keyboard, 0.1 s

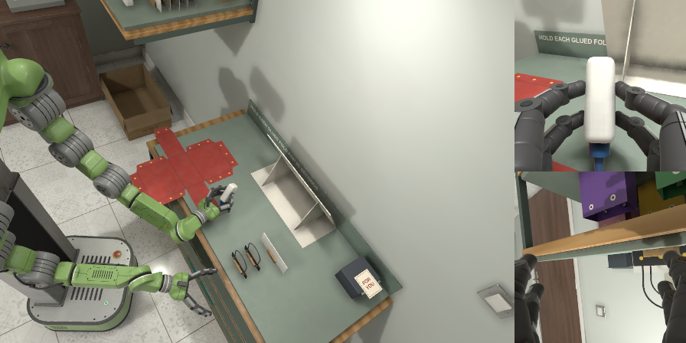R 17 1264 340, 93 37 -3, 7 -8 99, 126, tips 18 -74 147, 18 74 147, -18 74 147, -18 -74 147. L 59 1213 726, 63 13 76, 77 0 -64, 25, tips 18 20 146, 18 -21 146, -18 -20 146, -18 21 146. Base. Camera 2108, 12 81 57, 99 -15 0

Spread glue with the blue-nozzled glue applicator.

L> d5 r5 w19 e1 x15
